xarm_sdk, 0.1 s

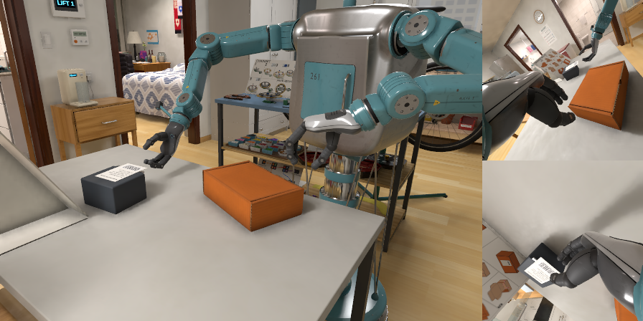R 643 -206 96, 90 43 -7, -6 -3 -100, 31, tips 15 24 125, 21 69 125, 4 69 125. L 455 238 171, 12 -31 -94, -70 64 -30, 31, tips 15 -24 125, 21 -69 125, 4 -70 125. Base. Camera 968 713 415, -55 -76 -34, -81 58 1
right.set_servo_cartesian([642.6, -206.2, 95.9, -93.9, 0.0, -64.2])
right.set_gripper_position(272)
right.move_thumb(15.1, 23.7, 124.6)
right.move_index(21.0, 69.4, 125.3)
right.move_middle(4.1, 69.5, 125.3)
left.set_servo_cartesian([454.6, 238.3, 171.5, -162.1, -8.1, -134.9])
left.set_gripper_position(272)
left.move_thumb(15.2, -23.9, 124.6)
left.move_index(20.8, -69.4, 125.3)
left.move_middle(4.0, -69.8, 125.5)
base.move(0.0, 0.0, 0.0)

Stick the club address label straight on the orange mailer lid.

right.set_servo_cartesian([658.0, -198.9, 82.2, -91.2, 0.3, -64.7])
right.set_gripper_position(241)
right.move_thumb(15.1, 27.7, 124.1)
right.move_index(21.0, 68.0, 125.3)
right.move_middle(4.1, 69.3, 124.8)
left.set_servo_cartesian([454.6, 238.5, 171.5, -162.1, -8.1, -134.9])
left.set_gripper_position(274)
left.move_thumb(15.0, -24.2, 124.9)
left.move_index(20.8, -69.7, 125.3)
left.move_middle(4.1, -70.0, 125.6)
base.move(0.2, 0.2, 0.0)
